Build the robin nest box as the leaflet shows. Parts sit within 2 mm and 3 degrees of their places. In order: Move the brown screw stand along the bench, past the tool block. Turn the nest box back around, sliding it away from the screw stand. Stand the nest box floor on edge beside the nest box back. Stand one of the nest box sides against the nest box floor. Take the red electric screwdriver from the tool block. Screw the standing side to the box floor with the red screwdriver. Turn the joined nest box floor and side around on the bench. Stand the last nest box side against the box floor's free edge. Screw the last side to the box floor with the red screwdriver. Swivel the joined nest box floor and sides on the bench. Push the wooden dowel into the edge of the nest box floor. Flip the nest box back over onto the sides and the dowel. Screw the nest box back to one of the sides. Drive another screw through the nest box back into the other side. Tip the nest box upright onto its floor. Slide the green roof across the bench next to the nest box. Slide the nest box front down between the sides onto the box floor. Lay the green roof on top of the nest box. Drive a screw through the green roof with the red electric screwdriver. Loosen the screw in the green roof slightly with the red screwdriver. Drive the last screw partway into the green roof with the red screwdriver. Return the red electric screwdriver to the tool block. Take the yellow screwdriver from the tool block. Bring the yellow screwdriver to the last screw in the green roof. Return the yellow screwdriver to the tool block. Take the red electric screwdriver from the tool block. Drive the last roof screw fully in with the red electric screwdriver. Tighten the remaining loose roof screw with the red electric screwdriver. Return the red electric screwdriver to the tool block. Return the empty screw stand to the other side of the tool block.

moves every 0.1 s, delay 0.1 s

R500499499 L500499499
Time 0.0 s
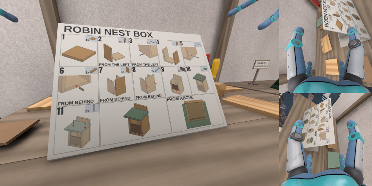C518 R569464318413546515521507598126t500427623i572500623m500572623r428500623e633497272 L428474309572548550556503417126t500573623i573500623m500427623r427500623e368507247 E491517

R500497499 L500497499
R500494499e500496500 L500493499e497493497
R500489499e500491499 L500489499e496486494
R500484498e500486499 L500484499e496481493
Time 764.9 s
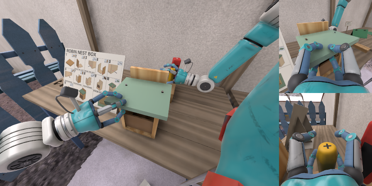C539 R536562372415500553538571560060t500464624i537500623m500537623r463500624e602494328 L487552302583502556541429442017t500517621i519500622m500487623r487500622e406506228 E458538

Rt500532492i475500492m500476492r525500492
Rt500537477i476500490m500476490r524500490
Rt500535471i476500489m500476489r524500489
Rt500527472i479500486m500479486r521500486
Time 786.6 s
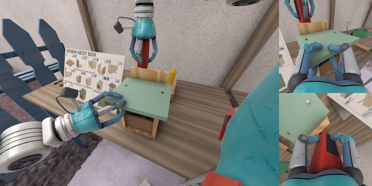C539 R505533344501600501535499594035t500475622i526500622m500524622r477500622e577480342 L487553302583502556541429442017t500517621i519500622m500487623r487500622e407506228 E458538

Ri451501451m499452449r547501451
Ri451501451m499452449r547501451
Ri451501451m499452449r547501451
Ri451501451m499452449r547501451
R501498500i451501451m499452449r547501451
R501496502i451501451m499452449r547501451
R502491505500502500500i451501451m499452449r547501451
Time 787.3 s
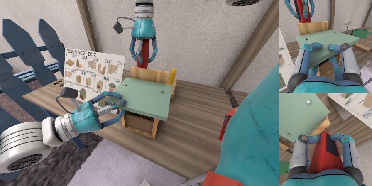C539 R505533344501600500535499594035t500475622i526500622m500524622r477500622e577480342 L487553302583502556541429442017t500517621i519500622m500487623r487500622e406506228 E458538

R503484507500505500500i451501451m499452449r547501451
R504474507500508500500i451501451m499452449r547501451
R503464505500511500500i451501451m498452449r548501451
R502454503500514500500i451501451m498452449r548501451
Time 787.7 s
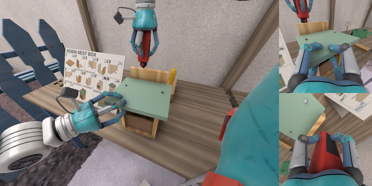C539 R506525347501600500543499590035t500475622i526500622m500524622r477500622e578477342 L487553302583502556541429442017t500517621i519500622m500487623r487500622e407506228 E458538

R501449500500516500500i451501451m498452449r548501451
R499449496500518500500i451501451m498452449r548501451
R496454492499518500500i451501451m498452449r548501451e492473501
R490463485499518500500i451501451m498452449r548501451e490470500
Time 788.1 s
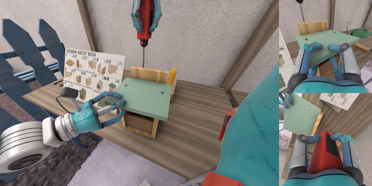C539 R506505347501600500564499577035t500475622i526500622m500524622r477500622e577469343 L487553302583502556541429442017t500517621i519500622m500487623r487500622e407506228 E458538

R485473478500518500500i451501451m498452449r548501451e486474500
R479486469500517500500i451501451m498452449r548501451e477487502
R474495465500516500500i451501451m498452449r548501451
R475508464499514500500i451501451m498452449r548501451
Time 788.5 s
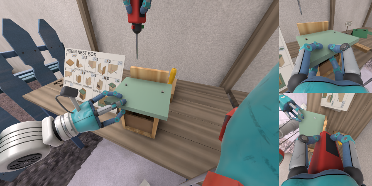C539 R497496335501600499583500556035t500475622i526500622m500524622r477500622e566458344 L487552302583502556541429442017t500517621i519500622m500487623r487500622e406506228 E458538

R479516468500512500500i451501451m498452449r548501451
R485521475500508500500i451501451m498452448
R491524483500505500500i451501451m498452448
R495522489i451501451m498452448
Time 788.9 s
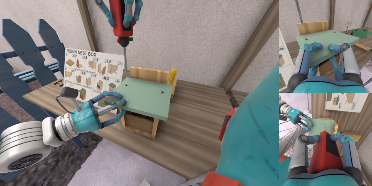C539 R489506324501600499589499545035t500475622i526500622m500524622r477500622e557463345 L487552302583502556541429442017t500517621i519500622m500487623r487500622e407506228 E458538

R498517494i451501451m498452448
R500509497i451501451m498452448
R501504499i451501451m498452448r548501450
Ri451501451m498452448r548501450
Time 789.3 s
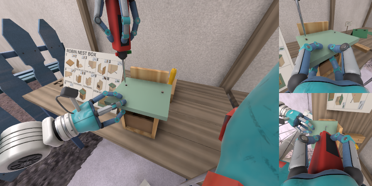C539 R488512323501600499590499544035t500475622i526500622m500524622r477500622e557466345 L487552302583502556541429442017t500517621i519500622m500487623r487500622e406506228 E458538

Ri451501451m498452448r548501450
Ri451501451m498452448r548501450
Ri451501451m498452448r548501450
Ri451501451m498452448r548501450
R501498499i451501451m498452448r548501450
Ri451501451m498452448r548501450
R501499500i451501451m498452448r548501450
R501500500i451501451m498452448r548501450
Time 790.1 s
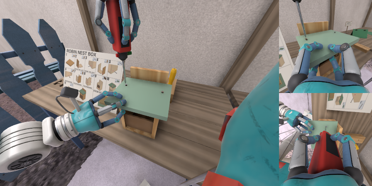C539 R489512323501600499590499544035t500475622i526500622m500524622r477500622e557466345 L487552302583502556541429442017t500517621i519500622m500487623r487500622e406506228 E458538

R501500500i451501451m498452448r548501450
Ri451501451m498452448r548501450
Ri451501451m498452448r548501450
Rm498452448r548501450
Ri451501452m498452448r548501450
Ri451501452m498452448r548501450
R501498499i451501452m498452448r548501450
Ri451501452m498452448r548501450
R501499499t500537471i451501452m498452448r548501450
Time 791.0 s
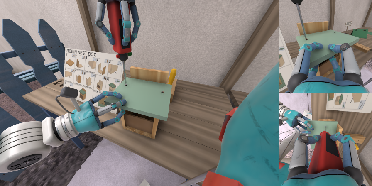C539 R489513324501600499590499544035t500475622i526500622m500524622r477500622e557467345 L487552302583502556541429442017t500517621i519500622m500487623r487500622e406506228 E458538

R501499499i451501452m498452448r548501450
R501500499i451501452m498452448r548501450
Ri451501452m498452448r548501450
R500499499i451501452m498452448r548501450
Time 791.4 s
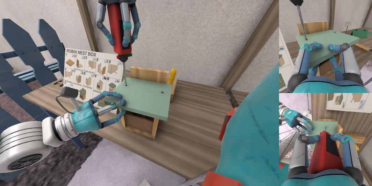C539 R489513324501600499590499544035t500475622i526500622m500524622r477500622e557467345 L487552302583502556541429442017t500517621i519500622m500487623r487500622e406506228 E458538

R501498499i451501452m498452448r548501450
Ri451501452m498452448r548501450
Ri451501452m498452448r548501450
Ri451501452m498452448r548501450
Ri451501452m498452448r548501450
R500498499i451501452m498452448r548501450
R500500499i451501452m498452448r548501450
R500507499i451501452m498452448r548501450
R501513499i451501452m498452448r548501450
R501514499t500538470i451500451m500452451r547500451
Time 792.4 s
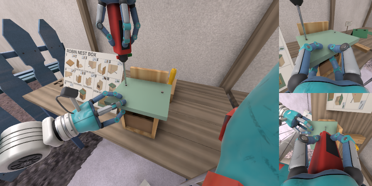C538 R488514324501600499590500544035t500475622i526500622m500524622r477500622e557467345 L487553302582502557541430442017t500517621i519500622m500487623r487500622e406506228 E458538

hold
hold
R501509500
R502500500
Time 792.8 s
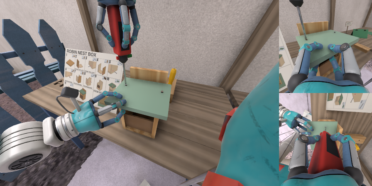C539 R488514324501600499590499543035t500475622i526500622m500524622r477500622e557467345 L487553302582502557541429442017t500517621i519500622m500487623r487500622e406506228 E458538

R501492499
R501492499
hold
hold
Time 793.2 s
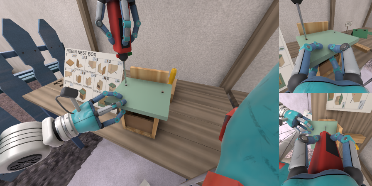C539 R489513324501600499590499544035t500475622i526500622m500524622r477500622e557467345 L487552302582502557541429442017t500517621i519500622m500487623r487500622e406506228 E458538

hold
R500497499500503500500
R500497499500507500500
R500498499500508500500
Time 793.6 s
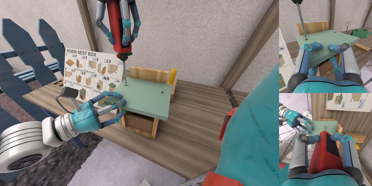C539 R489512324501600499592499540035t500475622i526500622m500524622r477500622e557466345 L487552302583502556541429442017t500517621i519500622m500487623r487500622e406506228 E458538

R500498499500507500500
R500498499500505500500
hold
hold
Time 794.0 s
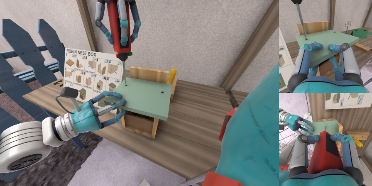C539 R488513324501600499594499533035t500475622i526500622m500524622r477500622e557467345 L487552302583502556541429442017t500517621i519500622m500487623r487500622e406506228 E458538

hold
R501498499
R501499499
R501500499
hold
R500499499
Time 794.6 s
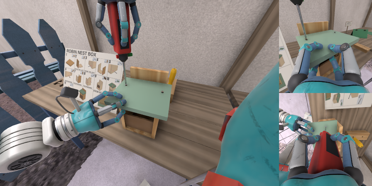C539 R489513324501600499594499533035t500475622i526500622m500524622r477500622e557467345 L487552302583502556541429442017t500517621i519500622m500487623r487500622e406506228 E458538

R500500499
hold
R501499499
hold
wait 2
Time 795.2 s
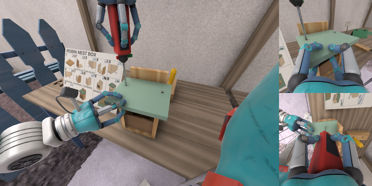C539 R488514324501600499594499533035t500475622i526500622m500524622r477500622e557467345 L487552302583502556541429442017t500517621i519500622m500487623r487500622e406506228 E458538

R500499499
R500500499
hold
R501500499500499500500
R501500499500496500500
R500500499500492500500
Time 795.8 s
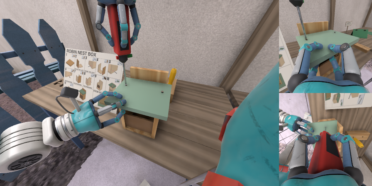C539 R488514324501600499594499534035t500475622i526500622m500524622r477500622e557467345 L487553302582502557541429442017t500517621i519500622m500487623r487500622e406506228 E458538

R500500499500490500500
R501500499500489500500
R502500499500489501500
R502501499500490501500
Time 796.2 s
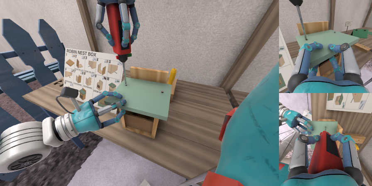C539 R488513324501600499588499547035t500475622i526500622m500524622r477500622e557467345 L487553302582502557541429442017t500517621i519500622m500487623r487500622e406506228 E458538

R501501499500490500500
R500500500500490500500
R500500500500490500500
R501500499500491500500
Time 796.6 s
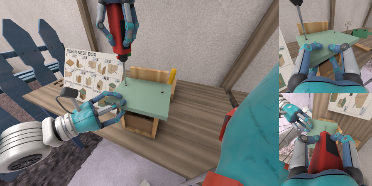C539 R488513324501600499580499559035t500475622i526500622m500524622r477500622e557467345 L487552302582502557541429442017t500517621i519500622m500487623r487500622e406506228 E458538

hold
R501500500500498500500
hold
hold
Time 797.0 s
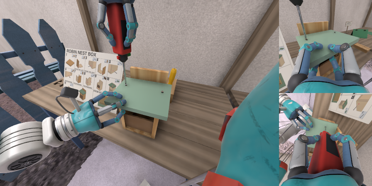C539 R489514324502600499577499563035t500475622i526500622m500524622r477500622e557468345 L487552302583502556541429442017t500517621i519500622m500487623r487500622e406506228 E458538

R500498499
hold
L501499499500500500500t500465469i454500449m500544444r543500446
R501494499 Lt500474481i462500468m500536465r535500466
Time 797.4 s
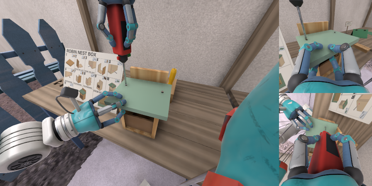C539 R488514324502600499577499563035t500475622i526500622m500524622r477500622e557468345 L487552302582502557541430442017t500517621i519500622m500487623r487500622e406506228 E458538

R501491499 Lt500495496i488500492m500510491r508500492
L500499499t500511502i509500501m500486501r485500501
Lt500513502i512500501m500482501r482500501
Lt500513502i514500502m500480502r481500502
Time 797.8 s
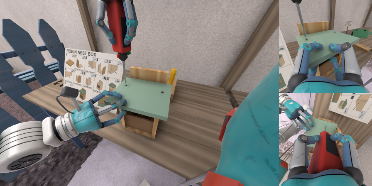C539 R489512324502600499577499563035t500475622i526500622m500524622r477500622e557467345 L487552302582502557541429442033t500525623i523500622m500479622r478500622e406506228 E458538

Lt500506501i509500501m500489501r490500501
L501499499t500501500i503500500m500497500r497500500
L504499498t500498500i499500500m500501500r501500500
L507498497
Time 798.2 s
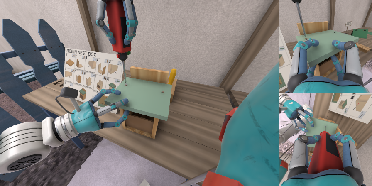C539 R488512324502600499577499563035t500475622i526500622m500524622r477500622e557467345 L487553302582502557541429442049t500531623i531500623m500469623r469500623e406506228 E458538

L511498496t500499500
L515499495501499500500
L519499495501498500500
L520498495500496499500
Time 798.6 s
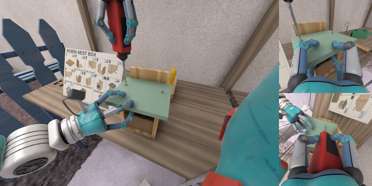C539 R489512324502600499577499563035t500475622i526500622m500524622r477500622e557467345 L493553300582501558542430442046t500530623i530500623m500470623r470500623e408510226 E458538

L518499498500496499500
L515499501500496500500
L511499504501497500500
L508499504
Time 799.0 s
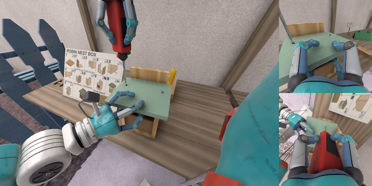C539 R489512324502600499577499563035t500475622i526500622m500524622r477500622e557467345 L499552300578500562544429445046t500530623i530500623m500470623r470500623e411517224 E458538

L504499503
L502498502
hold
hold
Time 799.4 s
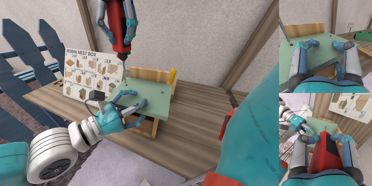C539 R489512324502600499577499563035t500475622i526500622m500524622r477500622e557467345 L500552302578500562544430444046t500530623i530500623m500470623r470500623e413517225 E458538

hold
L501499500
L501499501
L501499501
L501499501
L501498501
